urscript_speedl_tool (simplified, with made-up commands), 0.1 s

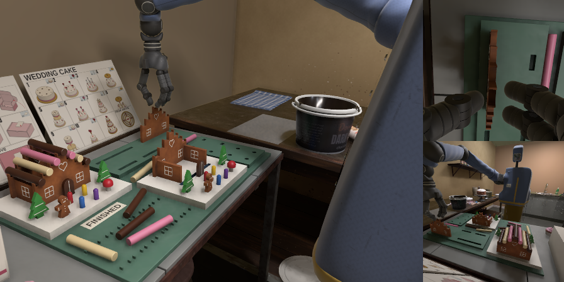R -193 342 1286, 3 100 -3, 88 -4 -47, 21, tips 0 -22 176, 15 21 178, -15 21 178. Camera 503, 1 36 93, 100 -4 0

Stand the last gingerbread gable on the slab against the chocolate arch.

speedl(in_tool([-0.007, -0.007, 0.111, 0.00, 0.00, 0.00]), a=5)
rq_move(227)
set_thumb([0.000, -0.008, 0.010])
set_index([0.000, -0.003, 0.010])
set_middle([0.000, -0.003, 0.010])
